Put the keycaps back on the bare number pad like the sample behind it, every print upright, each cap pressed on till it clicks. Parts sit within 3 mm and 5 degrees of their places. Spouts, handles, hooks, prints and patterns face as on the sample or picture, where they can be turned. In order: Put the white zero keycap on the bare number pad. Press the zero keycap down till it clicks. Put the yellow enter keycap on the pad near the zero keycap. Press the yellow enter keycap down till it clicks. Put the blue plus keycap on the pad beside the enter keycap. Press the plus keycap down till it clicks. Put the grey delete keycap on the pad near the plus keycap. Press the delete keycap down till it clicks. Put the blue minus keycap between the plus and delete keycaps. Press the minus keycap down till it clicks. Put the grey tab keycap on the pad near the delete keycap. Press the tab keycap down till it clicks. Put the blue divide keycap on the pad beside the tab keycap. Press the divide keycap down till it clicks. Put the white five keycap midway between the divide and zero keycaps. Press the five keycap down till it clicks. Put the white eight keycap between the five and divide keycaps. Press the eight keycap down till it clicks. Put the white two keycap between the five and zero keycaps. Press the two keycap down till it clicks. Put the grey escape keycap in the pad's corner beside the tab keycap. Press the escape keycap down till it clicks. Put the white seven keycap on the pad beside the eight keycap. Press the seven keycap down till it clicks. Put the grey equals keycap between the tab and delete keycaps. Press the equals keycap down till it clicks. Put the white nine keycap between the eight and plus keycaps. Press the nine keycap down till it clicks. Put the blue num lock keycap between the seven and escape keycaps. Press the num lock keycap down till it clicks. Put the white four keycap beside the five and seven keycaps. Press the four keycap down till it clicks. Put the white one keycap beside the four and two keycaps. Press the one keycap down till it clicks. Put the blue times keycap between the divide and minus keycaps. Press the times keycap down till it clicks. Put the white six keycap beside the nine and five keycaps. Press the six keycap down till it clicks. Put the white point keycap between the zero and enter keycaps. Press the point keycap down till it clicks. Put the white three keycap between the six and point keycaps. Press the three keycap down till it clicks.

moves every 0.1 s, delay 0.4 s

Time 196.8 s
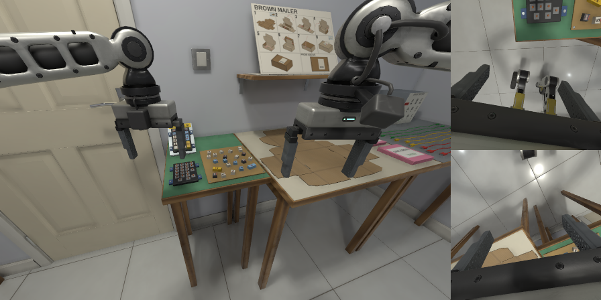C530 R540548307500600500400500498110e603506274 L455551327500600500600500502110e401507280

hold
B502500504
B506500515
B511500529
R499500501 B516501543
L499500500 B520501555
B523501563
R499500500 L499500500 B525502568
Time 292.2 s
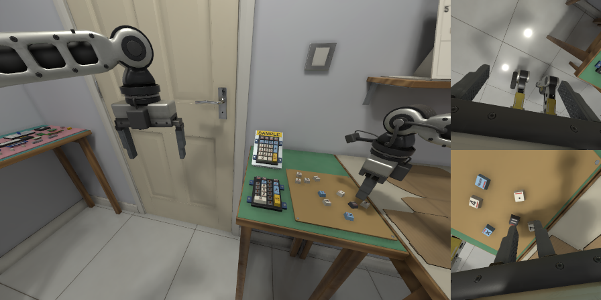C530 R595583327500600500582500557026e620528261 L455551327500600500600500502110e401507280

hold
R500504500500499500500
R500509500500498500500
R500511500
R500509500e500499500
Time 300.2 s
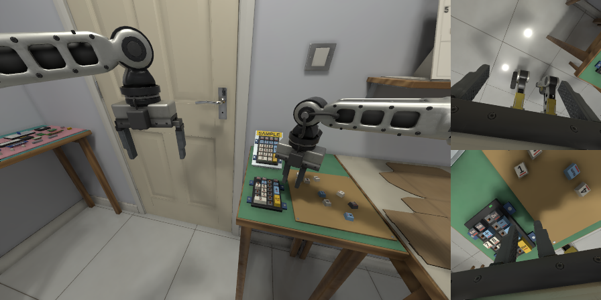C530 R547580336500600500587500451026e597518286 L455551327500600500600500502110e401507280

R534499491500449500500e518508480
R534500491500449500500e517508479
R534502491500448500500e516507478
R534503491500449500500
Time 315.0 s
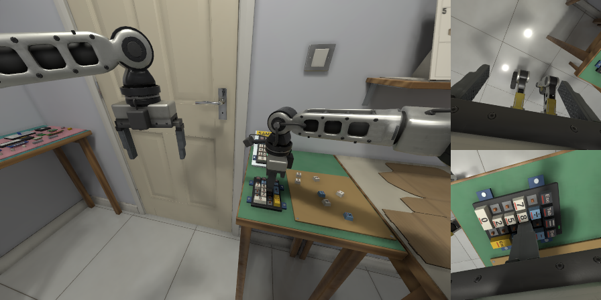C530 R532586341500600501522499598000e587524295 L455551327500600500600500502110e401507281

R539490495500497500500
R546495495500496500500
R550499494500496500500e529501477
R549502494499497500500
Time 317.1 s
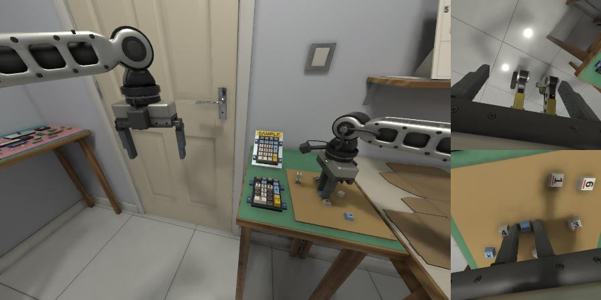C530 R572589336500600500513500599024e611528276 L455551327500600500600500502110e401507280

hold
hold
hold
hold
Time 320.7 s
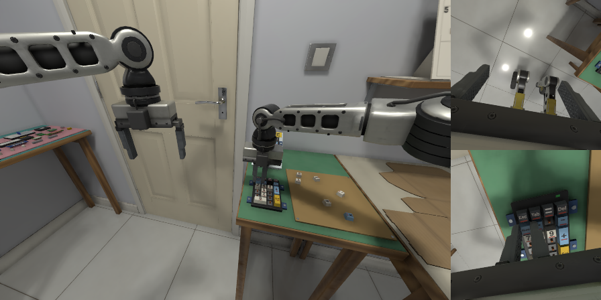C530 R524586347500600500598500478017e576521298 L455551327500600500600500502110e401507280

R500495500
hold
R500500500
hold
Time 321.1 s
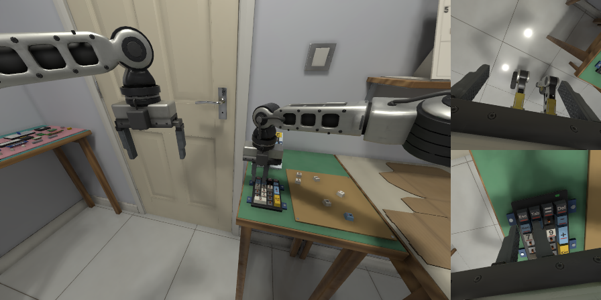C530 R524585347500600500598500478022e576521298 L455551327500600500600500502110e401507280

R500500500500500500478
hold
hold
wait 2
R500503500
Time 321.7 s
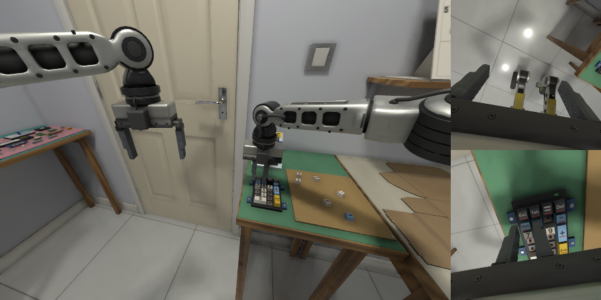C530 R524584347500600500598500478021e576520298 L455551327500600500600500502110e401507280

R500507500
R500509500
R500509500
R500512500
R500514500
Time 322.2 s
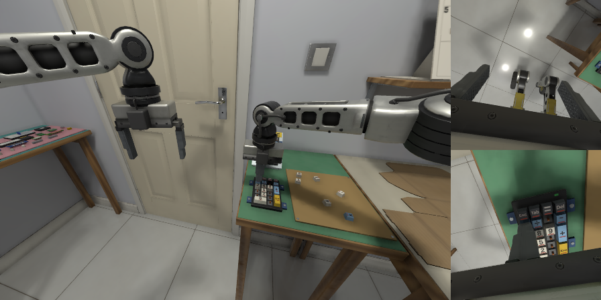C530 R524585347500600500598500478000e576520298 L455551327500600500600500502110e401507280

R500514499
hold
hold
hold
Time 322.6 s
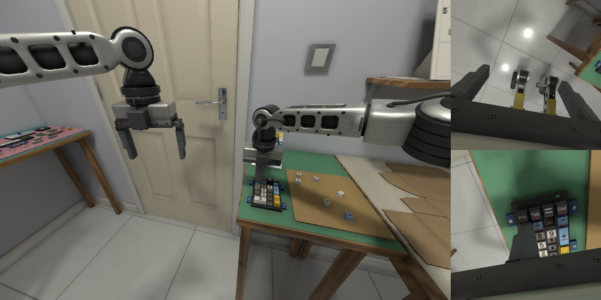C530 R524586348500600500598500478000e576521299 L455551327500600500600500502110e401507281

R500503499
R502491499499498500526
R512484494500486500500
R525483489500473500500
R537490485500462500500e535495482
R543495482500454500500e540499478
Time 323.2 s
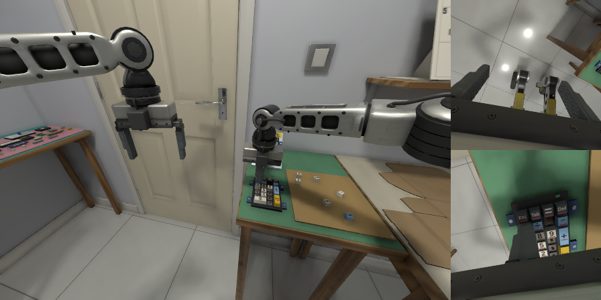C530 R524586347500600500598500478000e576521298 L455551327500600500600500502110e401507280

R545498480500451500500e541503475
R545499481499451500500
R545501481499450500500
R544503481500451500500
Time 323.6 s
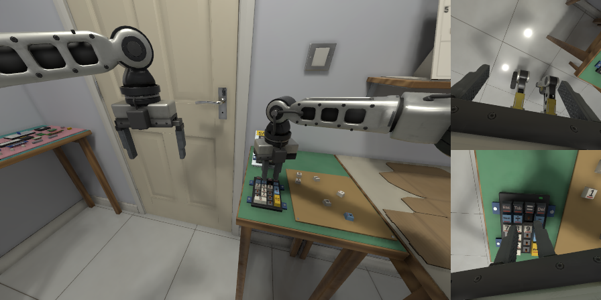C530 R534580343500600500599500515026e586519293 L455551327500600500600500502110e401507280

R541506482500456500500
R534509485499462500500
R523510490499473499500
R514509495500485499500
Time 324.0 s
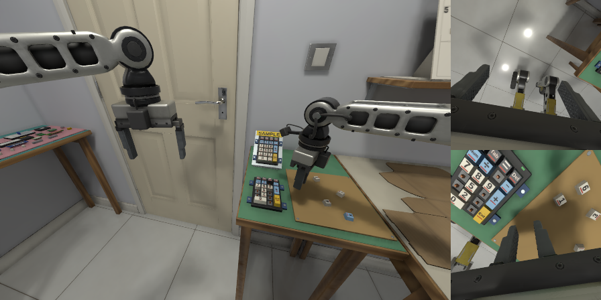C530 R554580335500600500561500579026e603522282 L455551327500600500600500502110e401507280

R506505498500493500500
R501502499
hold
R500500500
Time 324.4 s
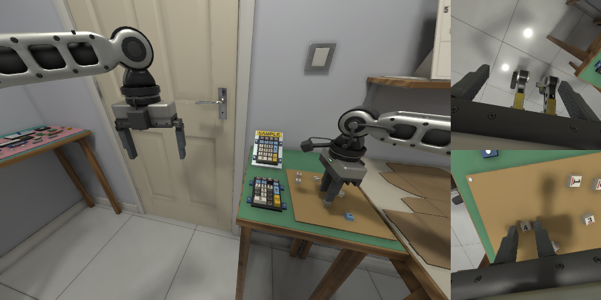C530 R569583328500600500510500600026e613526271 L455551327500600500600500502110e401507280

R500501500
R500505500
R500510500
R500511500e500500500
R501509500
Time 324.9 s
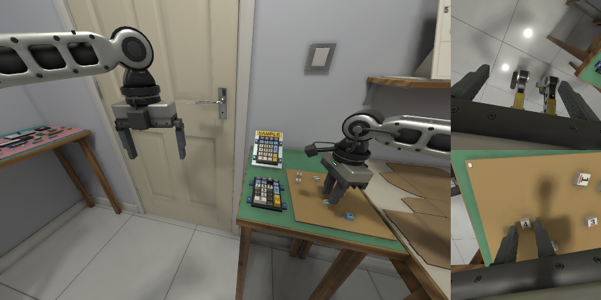C530 R571585328500600500504500600026e614527270 L455551327500600500600500502110e401507280

R500505500
R500503500
hold
hold
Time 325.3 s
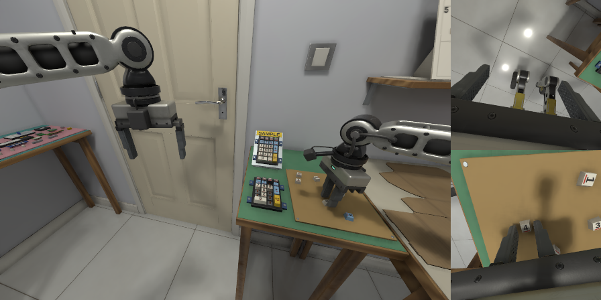C530 R571588328500600500504500600026e614528270 L455551327500600500600500502110e401507280

R500500500500500500474
hold
hold
R500500500
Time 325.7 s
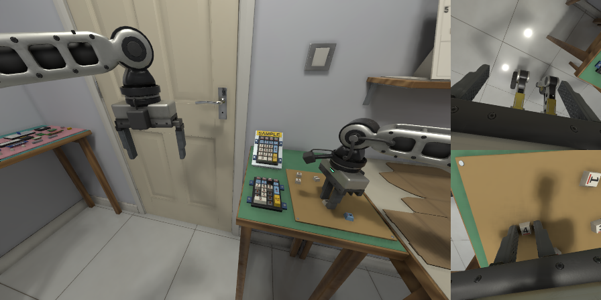C530 R571590328500600500504500600026e614528270 L455551327500600500600500502110e401507280

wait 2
R500494500
R498488501500502500500
R490487503500510500500
R480489504500521500500
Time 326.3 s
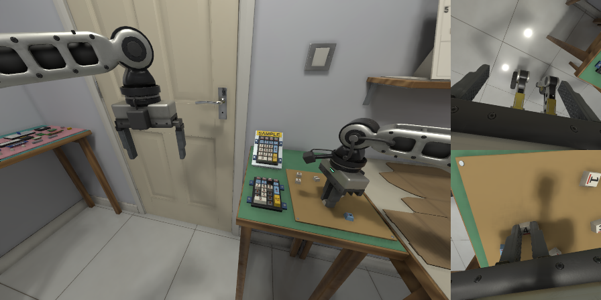C530 R571590328500600500504500600015e614528270 L455551327500600500600500502110e401507280

R467489507500533500500
R457489510500543500500e475486526
R451491511500549500500e470485528
R450495511500552500500e466487528
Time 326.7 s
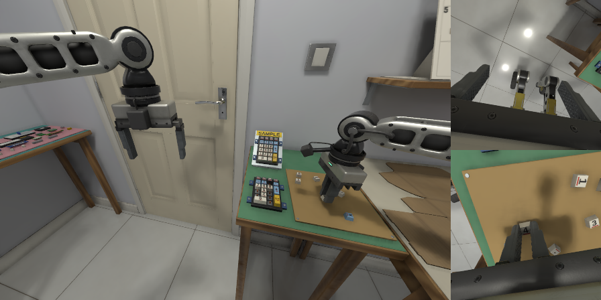C530 R568585329500600500515500599015e613527272 L455551327500600500600500502110e401507280

R450499511500553500500
R450501511500553500500
R454503510501548500500
R461505508501540500500
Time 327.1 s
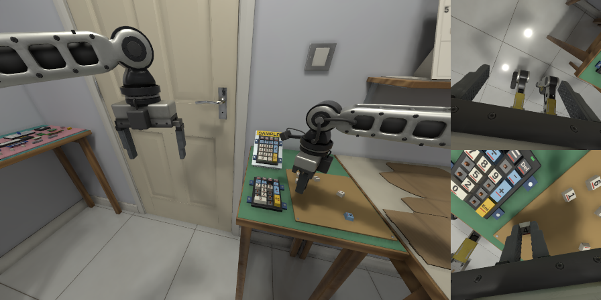C530 R548581332500600500573500568015e603521282 L455551327500600500600500502110e401507280

R474506506500528501500
R485506504500517501500
R494503501500508500500
hold
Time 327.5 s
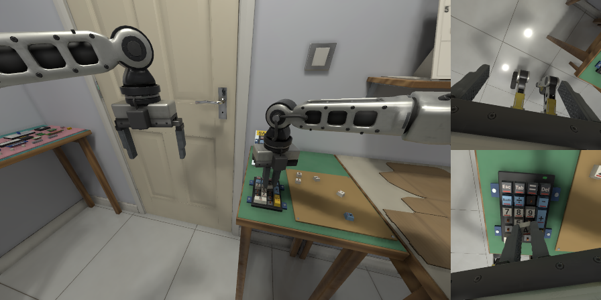C530 R527582337501600500600499500015e586518293 L455551327500600500600500502110e401507280

hold
hold
hold
hold
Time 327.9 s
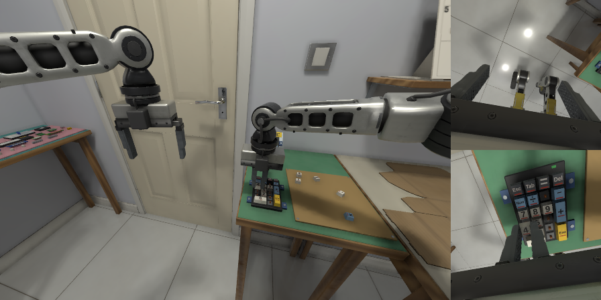C530 R521583338500600500597500478015e579518296 L455551327500600500600500502110e401507280

R500504500
R500507500
R500507500
R500504500
R500502500
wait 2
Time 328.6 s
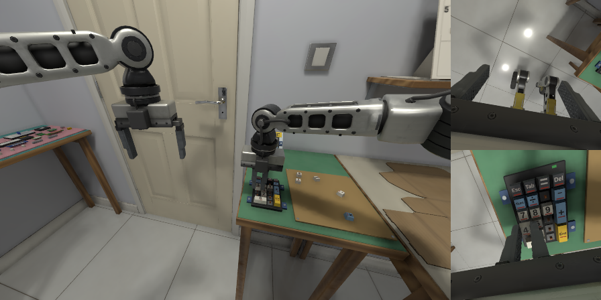C530 R521585338500600500598500478015e579519296 L455551327500600500600500502110e401507280

hold
R500500500500500500510
R500500500500500500507
hold
hold
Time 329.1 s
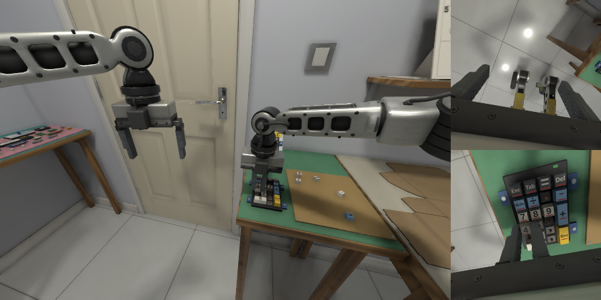C530 R521586338500600500598500478015e579519296 L455551327500600500600500502110e401507280

R500498500
R500495500
R500494500
hold
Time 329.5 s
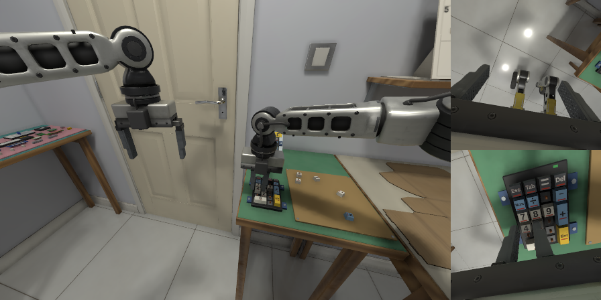C530 R521586338500600500598500478022e579519296 L455551327500600500600500502110e401507280

R500499500
hold
hold
R500503500
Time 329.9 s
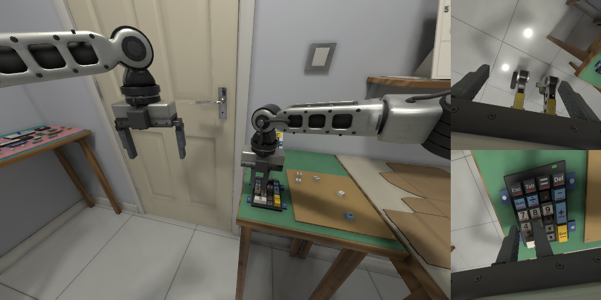C530 R521584338500600500598500478022e579519296 L455551327500600500600500502110e401507280

R500506500
R500506500
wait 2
R500500500500500500491
hold
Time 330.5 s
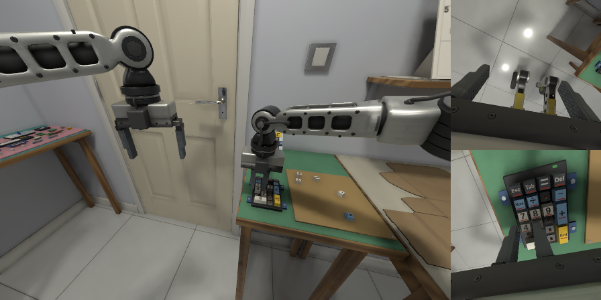C530 R522586338500600500598500478022e579519296 L455551327500600500600500502110e401507280

hold
hold
R500500500500500500508
hold
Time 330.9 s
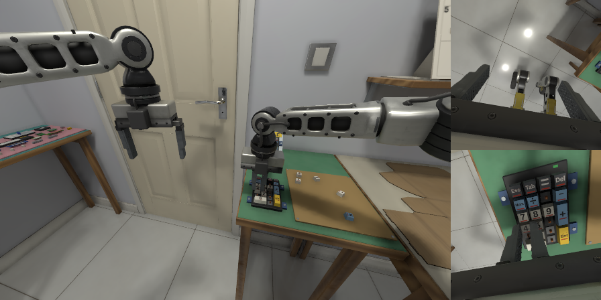C530 R522586338500600500598500478014e579519296 L455551327500600500600500502110e401507280

hold
hold
hold
R500496500
R500493500
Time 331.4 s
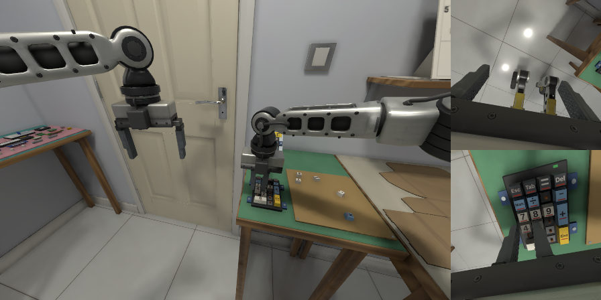C530 R522586338500600500598500478022e579519296 L455551327500600500600500502110e401507280

R500495500
hold
hold
R500500500500500500478
hold
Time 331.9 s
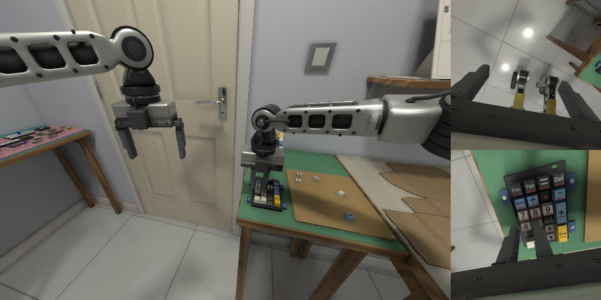C530 R521584338500600500598500478022e579519296 L455551327500600500600500502110e401507280

hold
hold
R500502500
R500505500
R500507500
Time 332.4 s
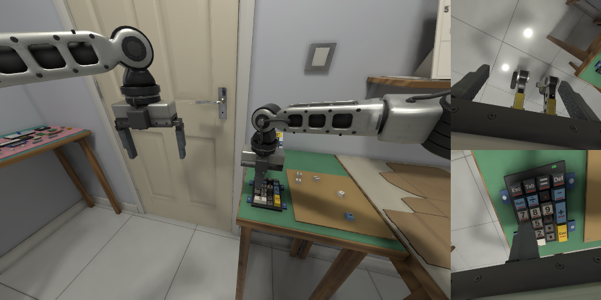C530 R522584338500600500598500478000e579519296 L455551327500600500600500502110e401507280

R500509500e500500500
R500510500
R500514500500500500500
R500514500
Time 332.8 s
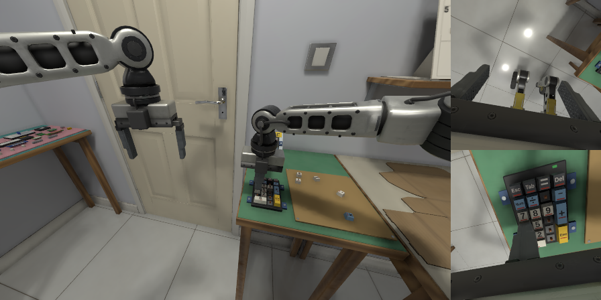C530 R522586338500600500598500478000e579519296 L455551327500600500600500502110e401507280

R500515500
hold
hold
R500503500
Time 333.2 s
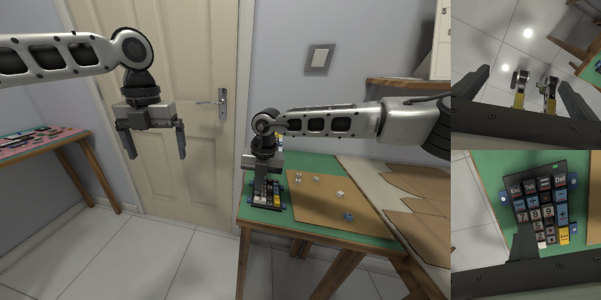C530 R522587338500600501598500478000e579519297 L455551327500600500600500502110e401507281

R502492501499500500526
R513484505500501500500
R526483509500503500500
R538490513500505500500
R544495515500505500500
R547499516500505500500
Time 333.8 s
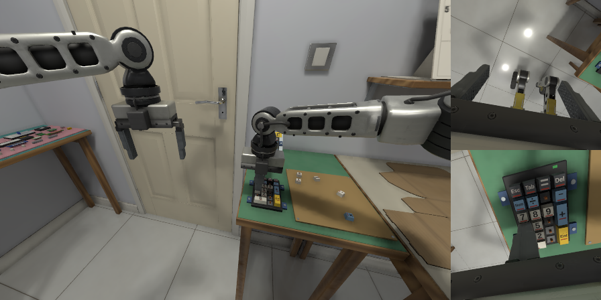C530 R522585338500600500598500478002e579518296 L455551327500600500600500502110e401507280

R547502516500505500500
R542506514500505500500
R536508512500504500500
R525509509
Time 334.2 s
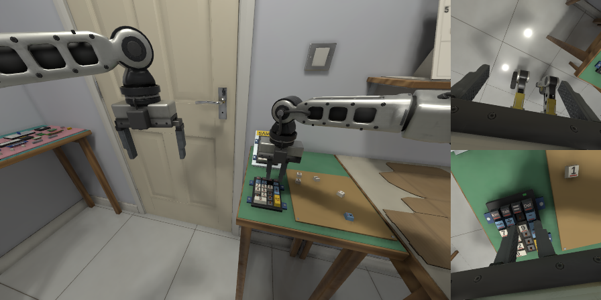C530 R537580343500600500596500472026e587518292 L455551327500600500600500502110e401507280

R514509505500501499500
R506506502501501499500
hold
hold
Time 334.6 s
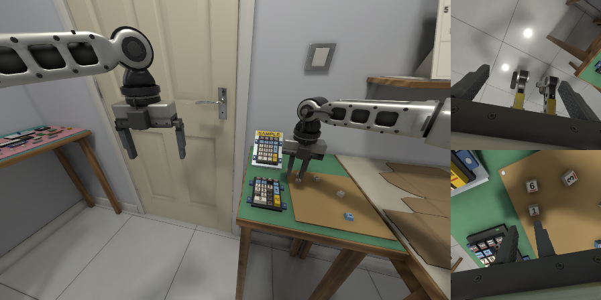C530 R556582350499600500594500465026e594521289 L455551327500600500600500502110e401507280

hold
R499505500500501500500
R499510500
R500511500
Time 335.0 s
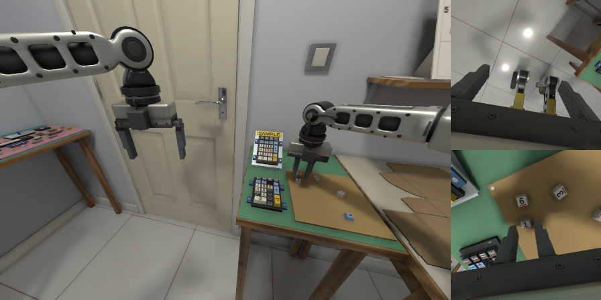C530 R560585351500600500593500464026e595523289 L455551327500600500600500502110e401507280

R500509500
R500506500
R500503500e499498500
hold
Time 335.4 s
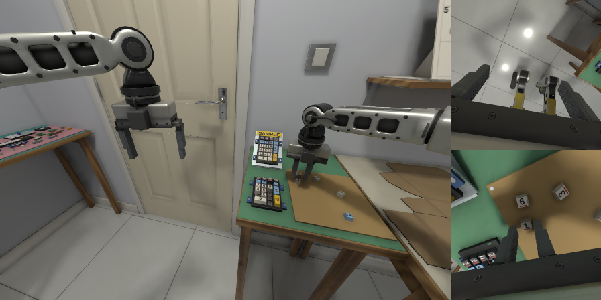C530 R559587351500600500593500463026e595524289 L455551327500600500600500502110e401507280

hold
hold
R500500500500501500474
hold
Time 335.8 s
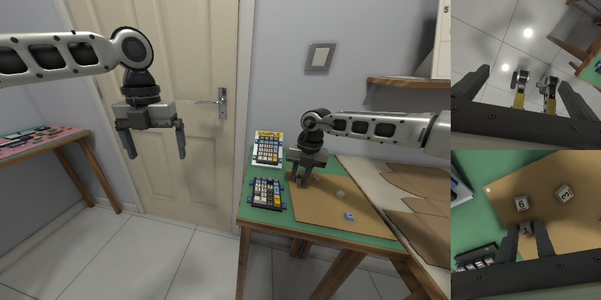C530 R559590351500600500593500463026e595524289 L455551327500600500600500502110e401507280

hold
hold
hold
hold
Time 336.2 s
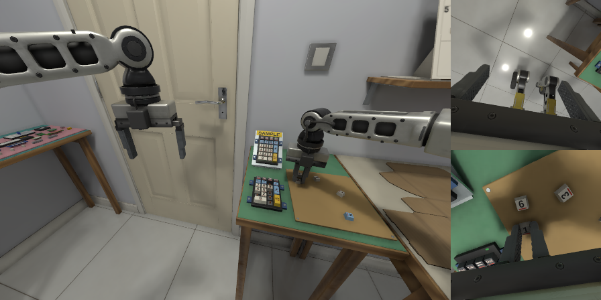C530 R559589351500600500593500462015e595524289 L455551327500600500600500502110e401507280

R500494500
R498488499
R490487496500498500500
R479489491500497500500
R465489485499496500500
R455489480499495500500
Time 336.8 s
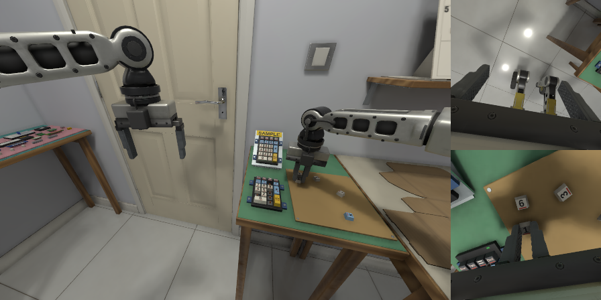C530 R559588351500600500593500462015e595523289 L455551327500600500600500502110e401507280

R450492477500494500500
R449497477500494501500
R453502479500494501500e480493509
R460505482500495500500
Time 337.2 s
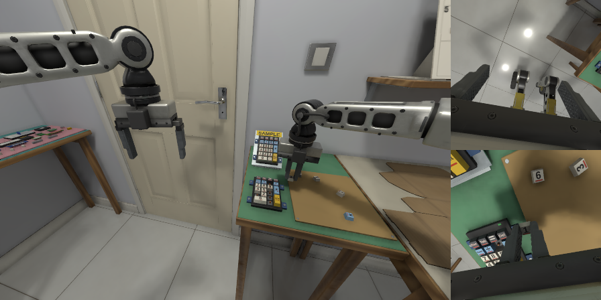C530 R548583346500600500594500467015e593520290 L455551327500600500600500502110e401507280

R473505487500497500500
R485505493
R493503497
hold
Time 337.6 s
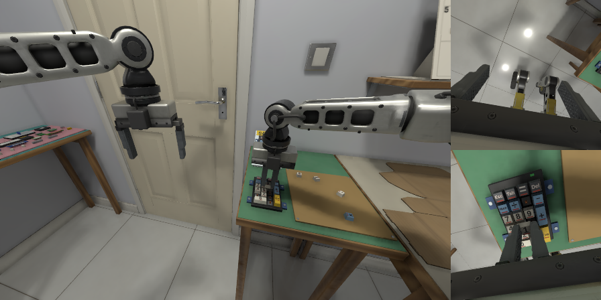C530 R526582336500600500597500476015e585517293 L455551327500600500600500502110e401507280

hold
hold
hold
R501504500
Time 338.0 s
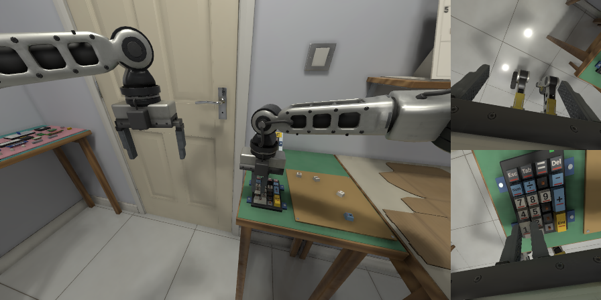C530 R520584333500600500597500478015e580517295 L455551327500600500600500502110e401507280

R501507500
R500506500
R500504500
hold
R500501500
hold
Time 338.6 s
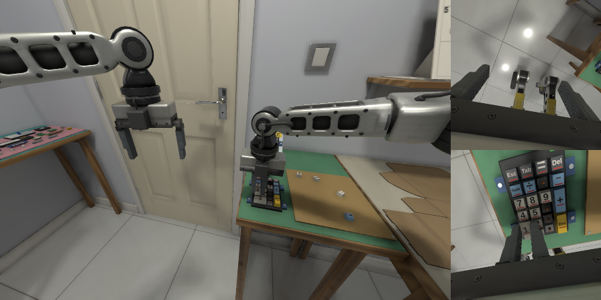C530 R521585333500600500597500478015e581517295 L455551327500600500600500502110e401507280

hold
R500500500500499500510
R500500500500499500507
hold
hold
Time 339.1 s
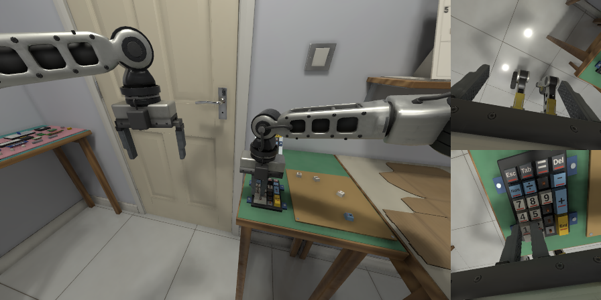C530 R521586333500600500597500478015e581518295 L455551327500600500600500502110e401507280

R500498500
R500494500
R500493500
hold
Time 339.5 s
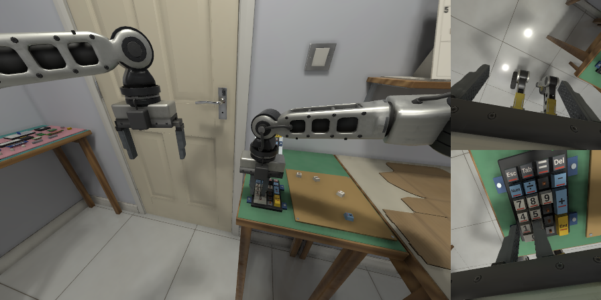C530 R521586333500600500598500478022e581518295 L455551327500600500600500502110e401507280

hold
hold
R500500500500500500478
hold
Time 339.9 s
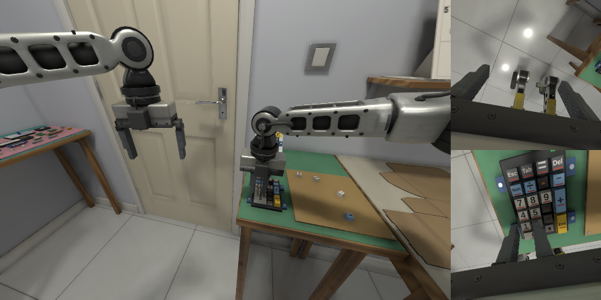C530 R520584333500600500598500478022e581517295 L455551327500600500600500502110e401507280

hold
hold
R500502500
R500505500
R500508500
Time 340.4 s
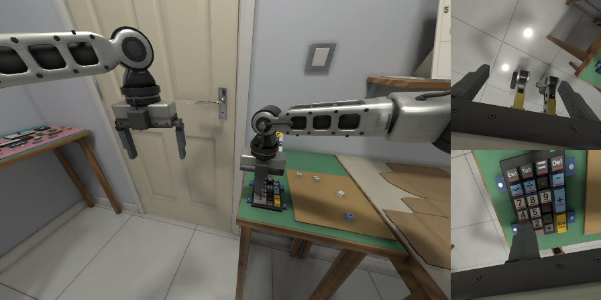C530 R521584333500600500598500478000e581517295 L455551327500600500600500502110e401507280

R500509500
R500510500
R500514500
R500515500
